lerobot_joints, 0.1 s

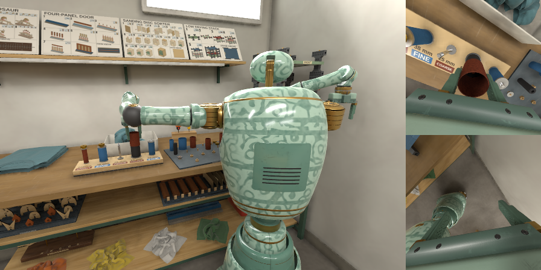R joints 111 -20 63 124 10 140 15, 319 -419 267, 0 0 -100, 0 -100 0, 110. L joints 98 105 -78 84 -131 121 -22, 298 678 152, 1 0 -100, 64 -77 0, 53. Torso joints 249. Base. Camera -737 209 445, 96 7 -26, 7 -100 -1
{"right_j1.pos": 110.8, "right_j2.pos": -20.1, "right_j3.pos": 62.8, "right_j4.pos": 124.3, "right_j5.pos": 10.3, "right_j6.pos": 140.4, "right_j7.pos": 15.1, "right_grip.pos": 100, "left_j1.pos": 97.6, "left_j2.pos": 105.0, "left_j3.pos": -77.6, "left_j4.pos": 84.5, "left_j5.pos": -131.4, "left_j6.pos": 121.4, "left_j7.pos": -22.4, "left_grip.pos": 49, "t1.pos": 249.5, "forward.pos": 0.0, "left.pos": 0.0, "turn_left.pos": 0.0}

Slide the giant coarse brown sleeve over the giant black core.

{"right_j1.pos": 110.8, "right_j2.pos": -20.1, "right_j3.pos": 62.8, "right_j4.pos": 124.3, "right_j5.pos": 10.3, "right_j6.pos": 140.4, "right_j7.pos": 15.1, "right_grip.pos": 100, "left_j1.pos": 98.3, "left_j2.pos": 105.3, "left_j3.pos": -80.8, "left_j4.pos": 84.9, "left_j5.pos": -129.1, "left_j6.pos": 117.6, "left_j7.pos": -20.2, "left_grip.pos": 45, "t1.pos": 249.5, "forward.pos": 0.2, "left.pos": -0.2, "turn_left.pos": 0.0}
